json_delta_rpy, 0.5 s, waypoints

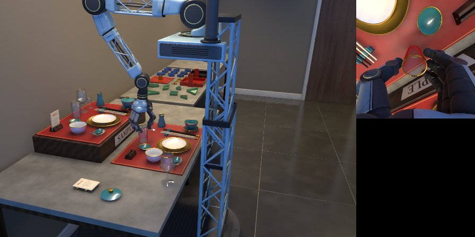R 352 -2 102, 2 1 -100, 66 75 2, 57, tips 0 -43 176, 30 27 177, 0 37 179, -30 27 177. Base. Camera -301 1575 826, 25 -90 -37, -96 -27 2

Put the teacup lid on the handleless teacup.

{"arm": {"position": {"x": -6.6, "y": 53.6, "z": 74.1}, "rotation": {"roll": 0.3, "pitch": 0.0, "yaw": 0.4}, "grip": 0.50, "thumb": {"thumb_x": 0.0, "thumb_y": -9.1, "thumb_z": 0.4}, "index": {"index_x": 0.0, "index_y": 19.4, "index_z": 1.0}, "middle": {"middle_x": 0.0, "middle_y": 9.0, "middle_z": -1.0}, "ring": {"ring_x": 0.0, "ring_y": 18.4, "ring_z": 1.0}}}
